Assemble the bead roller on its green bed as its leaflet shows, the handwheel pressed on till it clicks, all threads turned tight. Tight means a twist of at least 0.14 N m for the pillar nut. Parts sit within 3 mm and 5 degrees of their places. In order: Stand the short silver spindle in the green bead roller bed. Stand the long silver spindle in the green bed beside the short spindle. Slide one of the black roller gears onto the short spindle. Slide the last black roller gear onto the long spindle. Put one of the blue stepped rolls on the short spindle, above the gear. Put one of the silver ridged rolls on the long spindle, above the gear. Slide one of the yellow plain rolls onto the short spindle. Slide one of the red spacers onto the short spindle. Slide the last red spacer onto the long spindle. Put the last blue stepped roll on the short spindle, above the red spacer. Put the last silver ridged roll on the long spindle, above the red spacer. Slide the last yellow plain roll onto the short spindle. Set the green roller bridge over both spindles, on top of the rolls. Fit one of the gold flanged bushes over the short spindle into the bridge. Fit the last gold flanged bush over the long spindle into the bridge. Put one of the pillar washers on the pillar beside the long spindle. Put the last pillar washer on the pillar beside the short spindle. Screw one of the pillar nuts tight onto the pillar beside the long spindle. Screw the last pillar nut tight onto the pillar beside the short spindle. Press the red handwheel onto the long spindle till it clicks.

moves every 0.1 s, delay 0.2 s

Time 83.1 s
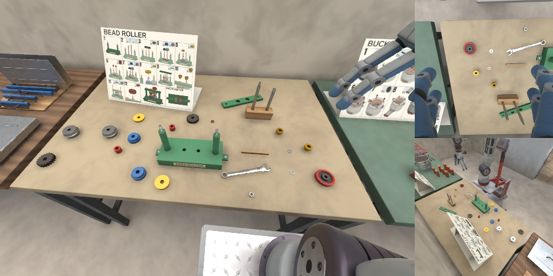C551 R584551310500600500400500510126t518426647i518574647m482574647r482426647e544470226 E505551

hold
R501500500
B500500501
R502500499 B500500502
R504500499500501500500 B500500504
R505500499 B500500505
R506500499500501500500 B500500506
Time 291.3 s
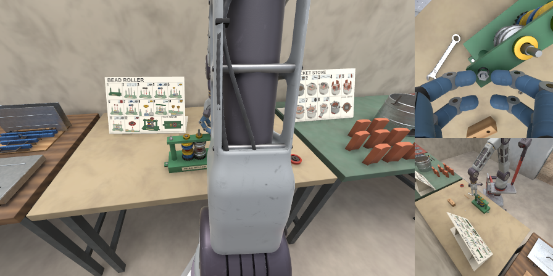C537 R507597388500600500403500526017t519484631i518517630m482516630r482485630e510476313 E444537

hold
R500500500
Rt500503500i500498500m500499500r500501501
Rt500506500i500495500m500495500r500504501
hold
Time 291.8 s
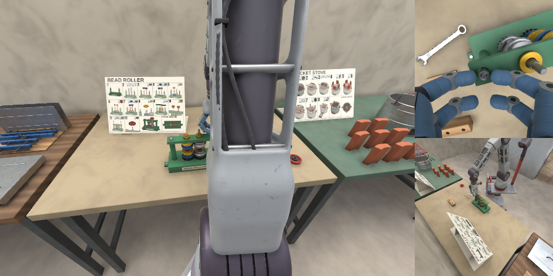C537 R506597389500600500401500514016t519484631i518516630m482515630r482485630e510476313 E444537

Rt500504500i500495500m500495500r500505500
Rt500499500i500495500m500495500r500505500
Rt500498500i500499500m500495500r500505500
Ri500500499m500495500r500505500
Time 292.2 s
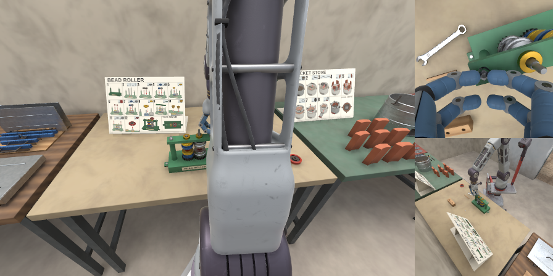C537 R506597389500600500401500514008t519488631i518512631m482510630r482490631e510476313 E444537

Rt500501500i500498499m500499500r500501499
Rt500504498i500494497m500496497r500504497
hold
Rt500504498i500493497r500505497
Ri500492497m500496498
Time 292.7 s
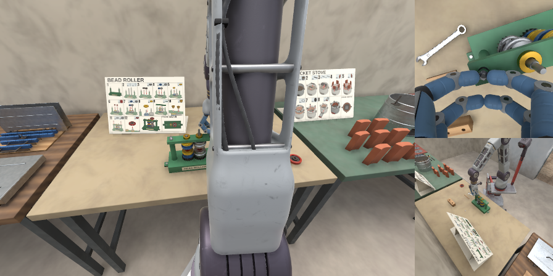C537 R506597389500600500401500514007t519488630i518512631m482506629r482493630e510476313 E444537

R500500500500501500500t500505498i500491496m500495498r500506497
R501500499500507500500t500505497i500490495m500494497
R503501499500516500500r500507496
R505501498500529500500t500506496i500489494m500493496
R506501497500541500500t500507496i500488493m500492495r500508495
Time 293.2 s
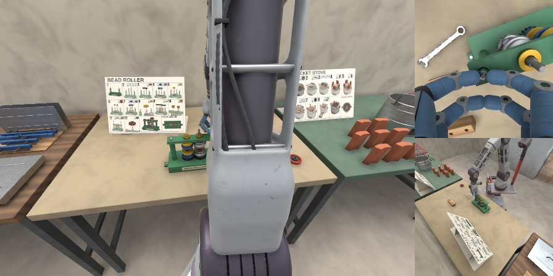C537 R507597388500600500403500525007t519488631i518512631m482506629r482494630e510476313 E444537

R506501495500551500500
R506501493500558500500t500508495i500486492m500491494r500510494
R505501492501561500500
R503501491501561500500t500509495i500485491m500489493r500511493
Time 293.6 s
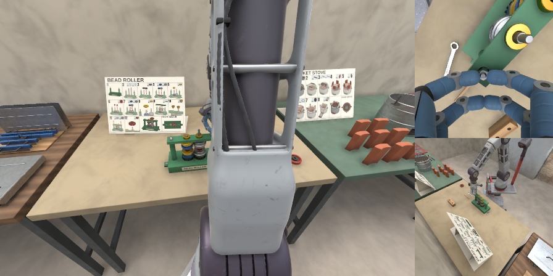C537 R509597387500600500442500581007t519488631i518512631m482506629r482494629e511476312 E444537

R500501490500561500500
R498501491500562500500t500510494i500483490m500488492r500513492
R496501491501562500500
R494501492501561500500t500511493i500482489m500486491r500514491
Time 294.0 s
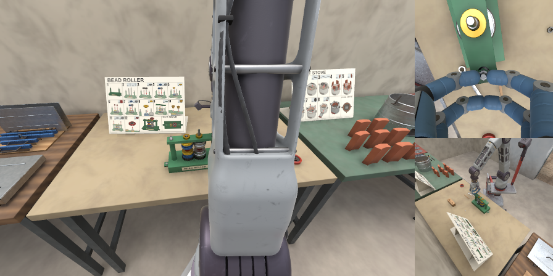C537 R510597383500600500526500596007t519488631i518511631m482506629r482494629e511475309 E444537

R493501494500561500500i500481488m500486491r500514491
R491501496500561500500t500512492i500480487m500485490r500515490
R490501498500561500500
R490501500501558500500t500513492i500479486m500484489r500516489
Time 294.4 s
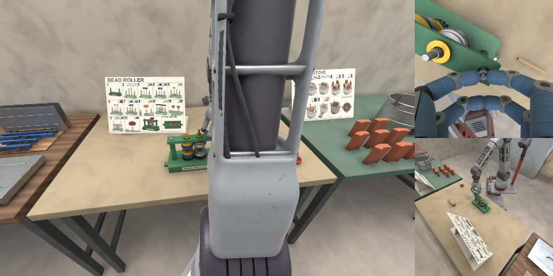C537 R508597380500600500591500541007t519488631i518511631m482505629r482495629e510474306 E444537

R494501501500537500500t500513491i500478485r500517488
R497501501500514500500t500514491i500478484m500483488
Ri500477483m500482487r500518486
hold
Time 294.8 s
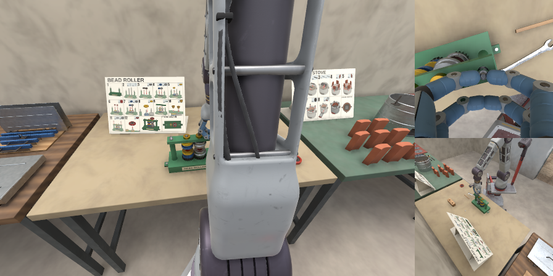C537 R505597379500600500599500486007t519488631i518512631m482505629r482495629e510474306 E444537

Rt500512493i500481488m500485491r500515490
R500501501500498500500t500504498i500493497m500495497r500506497
R501501501500495500500t500499500i500500501m500500501r500500501
R502501501500490500500i500501500m500501500r500499500
R502501501500483500500t500499500
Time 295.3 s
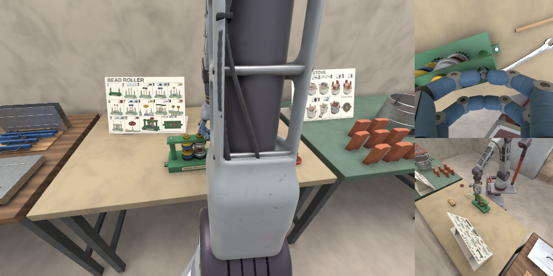C537 R505597379500600500599500489007t519488631i518511631m482506629r482494630e510474306 E444537

R504501501499472500500t500498500i500502500m500501499r500499499
R506500502499461500500t500496500i500504500m500502499r500498499
R507500504500450500500t500495500i500506500m500507500r500493500
R507500504500443500500t500497500i500504500m500508501r500492501
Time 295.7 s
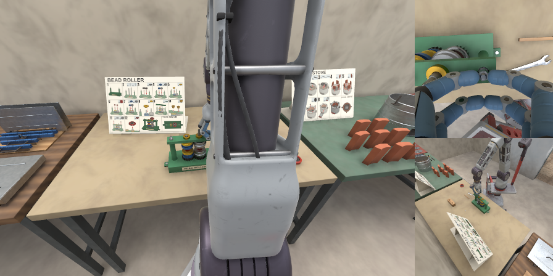C537 R507597380500600500596500527011t519486631i518513631m482508629r482492630e510474307 E444537

R507500506500440500500t500499500i500501499
R506500507500439500500t500501500
R503500509500438500500
R501500509500438499500i500499500
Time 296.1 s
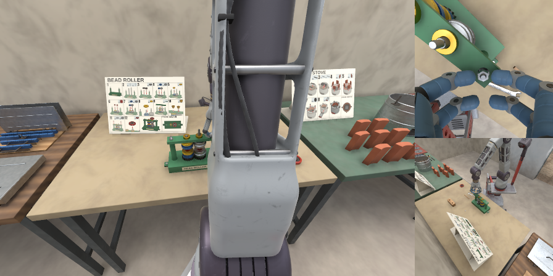C537 R510597382500600500544500590017t519483631i518517631m482515630r482485630e511475308 E444537

R500500509500439499500
R498500509499439500500
R495500509499439500500
R494500507500438500500
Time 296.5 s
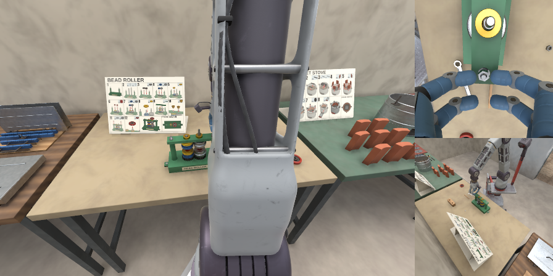C537 R510597386500600500458500591016t519484631i518516630m482515630r482485630e511476311 E444537

R492500505500438500500
R492500504500443500500
R495500502500464500500
R499500500500486500500
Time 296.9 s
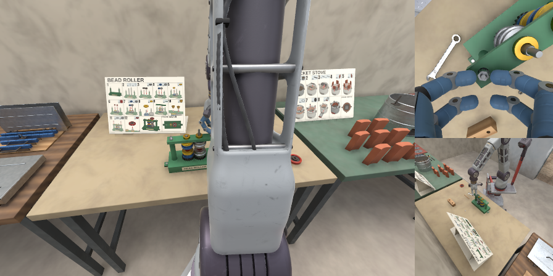C537 R507597388500600500403500526016t519484631i518516630m482515630r482485630e510476313 E444537

R500500500
hold
Rt500502500i500498500m500499501r500502500
Rt500505500i500495500m500496501r500505500
Rt500505500
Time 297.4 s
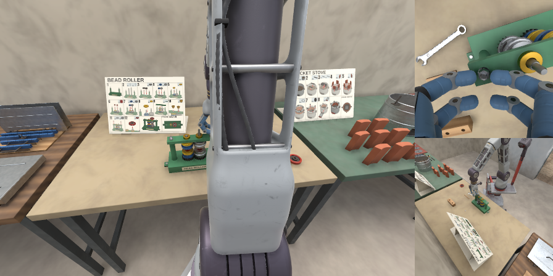C537 R506597388500600500401500513016t519484631i518516630m482515630r482485630e510476313 E444537

Rt500504500i500495500m500495500r500505500
Rt500504500i500498500m500494500r500505500
Rt500499500i500500499r500505500
Ri500500499m500494499r500505500
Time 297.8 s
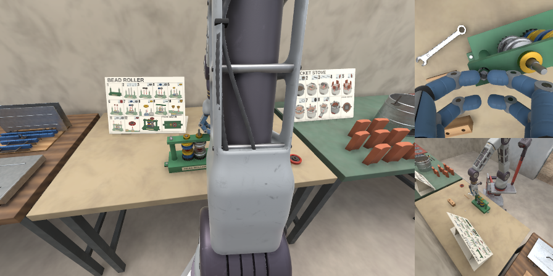C537 R506597388500600500401500514008t519488631i518512631m482511631r482490630e510476313 E444537

Rt500503498i500494497m500496497r500504498
R500500500500501500500t500505497i500493497m500495496r500504497
R501500500500508500500i500492497m500495496r500505496
R502500499500516500500t500505497i500491496m500494497
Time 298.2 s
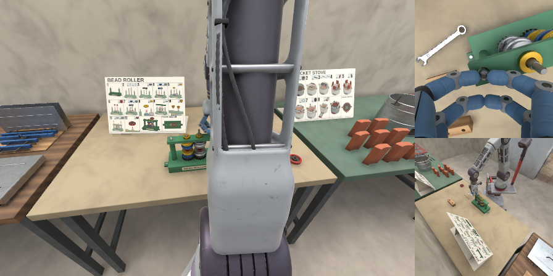C537 R506597388500600500401500514007t519488631i518512630m482507630r482494630e510476313 E444537

R504501498500529500500t500506497m500494497r500506497
R506501497500541500500t500507496i500490494m500493496r500506496
R506501495500551500500i500489494m500492496r500507496
R506501493501557500500
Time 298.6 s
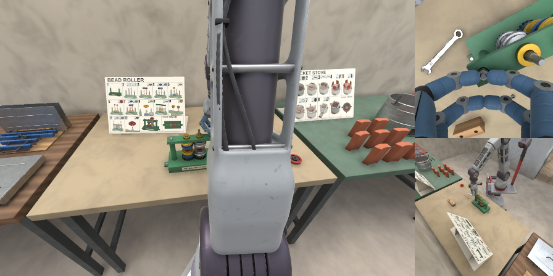C537 R508597388500600500410500544007t519488631i518512631m482506630r482494629e510476313 E444537

R505501492501561500500t500508495i500487493m500491494r500509495
R503501491500562500500
R500501491500561500500t500509495i500486492m500490494r500510494
R498501491500561500500t500510494i500485491m500489493r500511493
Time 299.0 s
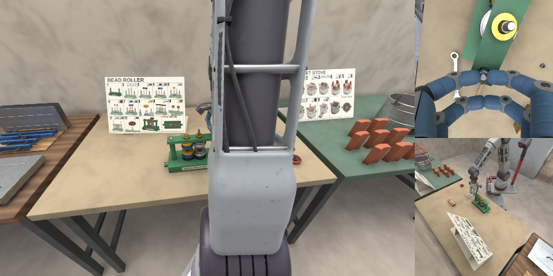C537 R510597385500600500472500596007t519488631i518512631m482506630r482494629e511475310 E444537

R496501491500561500500
R494501492500561500500t500511494i500483490m500487492r500513492
R493501494501562500500
R491501496501562500500t500512493i500482489m500486491r500514491
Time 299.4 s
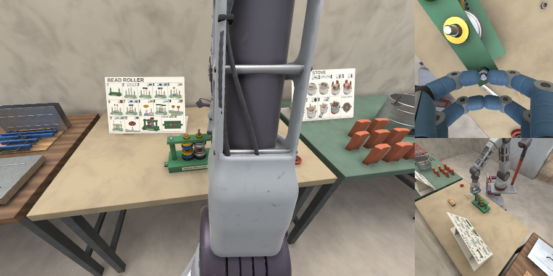C537 R510597381500600500556500583007t519489631i518512631m482506630r482494629e511474307 E444537

R490501498500561500500t500512492i500481487m500486490r500514490
R491501500500557500500
R494501501500537500500t499513491i500480486m500484489r500515489
hold
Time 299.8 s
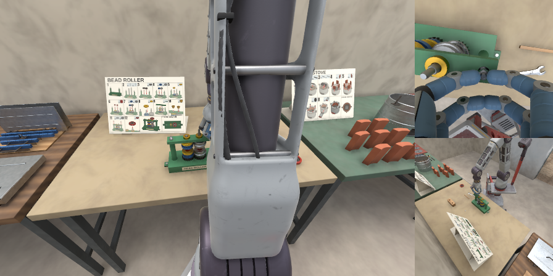C537 R506597379500600500600500509007t519489631i518512631m482505629r482495629e510474306 E444537

R499501501500502500500t500514491i500478485m500483488r500517489
Rt500515490i500478484m500482487r500517488
Ri500477483r500518487
Rt500512493i500481488m500485490r500514491
